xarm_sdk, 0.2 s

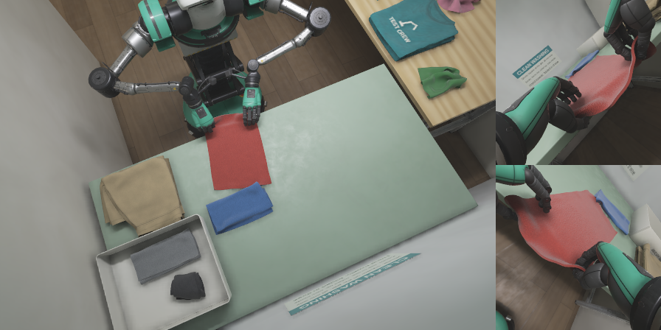R 470 -160 19, -8 -1 -100, 99 15 -8, 0, tips 17 47 121, 19 59 126, 4 57 124, -13 52 122, -27 54 109. L 510 7 13, 44 -22 -87, -79 37 -49, 46, tips 15 -17 125, 21 -80 126, 4 -76 125, -13 -77 122, -27 -78 109. Base. Camera 1047 -191 1206, -27 9 -96, 39 92 -2
right.set_servo_cartesian([470.0, -159.5, 19.3, -175.2, 0.1, 98.6])
right.set_gripper_position(0)
right.move_thumb(17.0, 46.9, 120.8)
right.move_index(19.4, 59.0, 125.8)
right.move_middle(4.1, 57.1, 124.2)
right.move_ring(-12.5, 52.1, 122.0)
right.move_little(-27.2, 54.1, 109.4)
left.set_servo_cartesian([509.8, 6.7, 12.6, -150.5, -0.6, -115.8])
left.set_gripper_position(405)
left.move_thumb(15.2, -17.3, 124.6)
left.move_index(21.0, -79.9, 125.8)
left.move_middle(4.0, -76.2, 125.5)
left.move_ring(-12.6, -76.6, 121.5)
left.move_little(-27.1, -78.2, 108.9)
base.move(0.0, 0.0, 0.0)

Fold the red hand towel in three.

right.set_servo_cartesian([469.9, -159.6, 19.3, -175.2, 0.1, 98.6])
right.move_thumb(19.4, 69.3, 108.2)
right.move_index(19.6, 38.1, 116.8)
right.move_middle(4.6, 50.9, 120.9)
right.move_ring(-12.5, 52.0, 122.0)
right.move_little(-27.2, 54.0, 109.4)
left.set_servo_cartesian([508.1, 8.6, 14.9, -152.6, -0.8, -115.7])
left.set_gripper_position(338)
left.move_thumb(15.2, -21.3, 124.6)
left.move_index(21.0, -73.8, 125.8)
left.move_middle(4.0, -72.2, 125.5)
left.move_ring(-12.6, -72.6, 121.5)
left.move_little(-27.1, -74.2, 108.9)
